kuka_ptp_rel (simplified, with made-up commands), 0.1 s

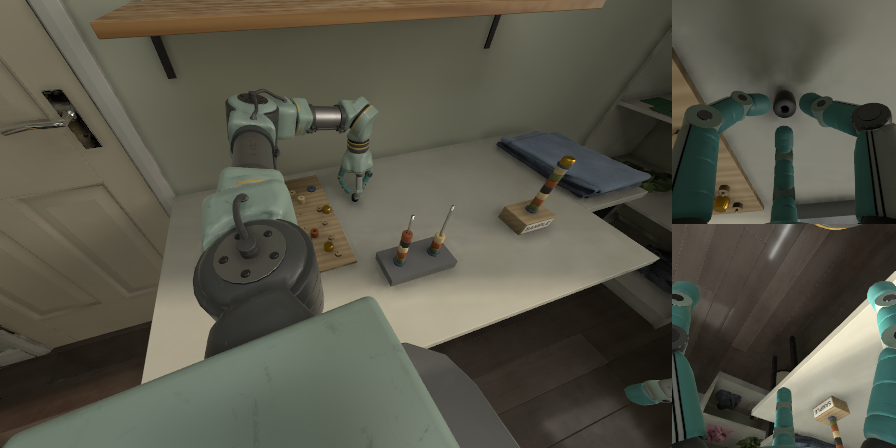R joints 117 18 -103 100 -96 98 138, 451 -34 227, 0 0 -100, 0 100 0, 142, tips 0 -82 147, 71 41 147, -71 41 147. L joints 94 87 -106 80 -115 93 -20, 357 648 36, 0 0 -100, 97 26 0, 29, tips 0 24 146, 19 -11 146, -19 -11 146. Torso joints 253. Base. Head 67 46. Camera 56 77 550, 27 64 -72, 92 -38 0

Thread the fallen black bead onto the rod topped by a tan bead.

L: PTP_REL {A1 -0.13, A2 -0.04, A3 0.00, A4 -0.11, A5 0.11, A6 -0.16, A7 -0.01}
L: GRIP(18.4)
